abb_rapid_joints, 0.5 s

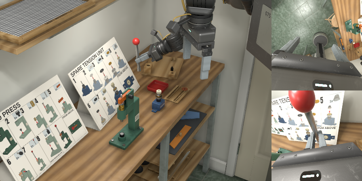R joints 57 77 -107 119 29 -60 -89, 498 -521 213, 78 -35 -52, -44 -90 -6, 13. L joints 141 8 -144 63 -84 63 122, 576 262 618, 0 0 -100, 0 -100 0, 110. Torso joints 930. Camera 1035 1192 1189, -25 -80 -54, -96 29 0
T_ROB_R: MoveAbsJ [56.5,77.3,-107.4,118.7,29.2,-59.5,-89.1], vmax, fine, tool0;
T_ROB_R: g_MoveTo 13.1;
T_ROB_L: MoveAbsJ [141.4,8.1,-144.5,63.2,-84.2,62.9,121.9], vmax, fine, tool0;
T_ROB_L: g_MoveTo 110.0;
Set_torso [930.2];

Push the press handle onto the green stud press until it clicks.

T_ROB_R: MoveAbsJ [61.2,66.6,-105.9,121.3,32.7,-62.6,-102.6], vmax, fine, tool0;
T_ROB_R: g_MoveTo 0.0;
T_ROB_L: MoveAbsJ [141.3,8.6,-143.8,63.7,-84.1,62.3,122.4], vmax, fine, tool0;
Set_torso [931.9];
